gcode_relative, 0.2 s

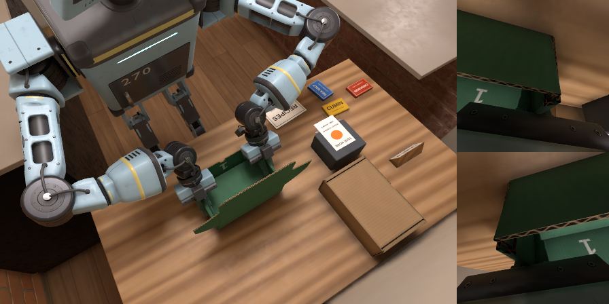R 484 -87 812, 53 -5 -84, 9 100 0, 9. L 494 143 812, 53 -4 -85, 7 100 0, 9. Base. Camera 765 -144 1668, -42 23 -88, 58 82 -6

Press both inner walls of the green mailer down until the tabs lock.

T1 G91 G1 X0.0 Y0.0 Z0.0 A-0.1 B-0.2 C0.1 S13.1
T2 G91 G1 X0.0 Y0.8 Z-0.3 A0.0 B0.0 C0.0 S13.1
